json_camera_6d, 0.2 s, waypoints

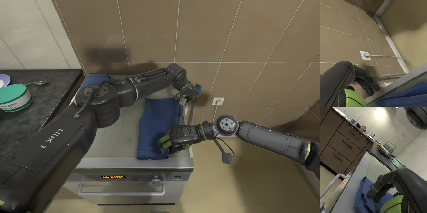R 30 163 535, -47 62 63, -88 -29 -36, 27, tips 15 26 124, 24 68 125, 6 68 125, -10 40 66, -22 39 59. L 107 -34 724, -26 39 88, -95 4 -30, 28, tips 15 -25 124, 24 -68 125, 6 -68 125, -10 -40 66, -21 -39 59. Base. Head 0 46. Camera 531, 0 -69 -72
{"right": {"position": [0.030, 0.163, 0.535], "rotation": [0.042, 0.727, -0.686, -0.884, -0.293, -0.365], "gripper": 0.027, "thumb": [0.015, 0.026, 0.124], "index": [0.024, 0.068, 0.125], "middle": [0.006, 0.068, 0.125], "ring": [-0.010, 0.040, 0.066], "little": [-0.022, 0.039, 0.059]}, "left": {"position": [0.107, -0.034, 0.724], "rotation": [0.146, 0.922, -0.359, -0.954, 0.036, -0.297], "gripper": 0.028, "thumb": [0.015, -0.025, 0.124], "index": [0.024, -0.068, 0.125], "middle": [0.006, -0.068, 0.125], "ring": [-0.010, -0.040, 0.066], "little": [-0.021, -0.039, 0.059]}, "base": [0.000, 0.000, 0.000], "head": [0.000, 0.801]}

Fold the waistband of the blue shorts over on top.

{"right": {"position": [0.030, 0.164, 0.535], "rotation": [0.042, 0.726, -0.687, -0.887, -0.289, -0.360], "gripper": 0.028, "thumb": [0.015, 0.026, 0.124], "index": [0.024, 0.068, 0.125], "middle": [0.006, 0.068, 0.125], "ring": [-0.010, 0.040, 0.065], "little": [-0.021, 0.039, 0.060]}, "left": {"position": [0.108, -0.034, 0.724], "rotation": [0.151, 0.918, -0.367, -0.957, 0.042, -0.287], "gripper": 0.028, "thumb": [0.014, -0.025, 0.124], "index": [0.023, -0.069, 0.125], "middle": [0.007, -0.068, 0.125], "ring": [-0.010, -0.041, 0.066], "little": [-0.022, -0.040, 0.059]}, "base": [0.000, 0.001, 0.000], "head": [-0.002, 0.805]}
